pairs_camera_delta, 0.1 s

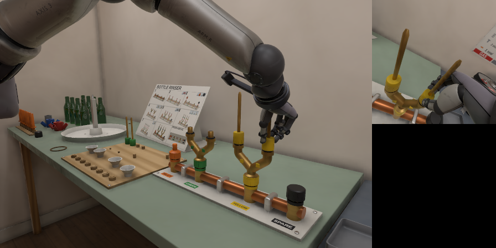R 190 31 567, -11 86 49, 87 -16 47, 19, tips 13 22 104, 19 54 105, 5 53 106, -8 36 47. Base. Camera 318, -1 -98 -20

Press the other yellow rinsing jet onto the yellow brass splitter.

position x=+0 y=-3 z=-1 rotation rx=+0.1 ry=+0.1 rz=-0.2 grip=-15 thumb thumb_x=+3 thumb_y=+27 thumb_z=-11 index index_x=-2 index_y=-13 index_z=-5 middle middle_x=+0 middle_y=-14 middle_z=-7 ring ring_x=+0 ring_y=+0 ring_z=+0 | base forward=+0 left=+0 turn_left=+0.0
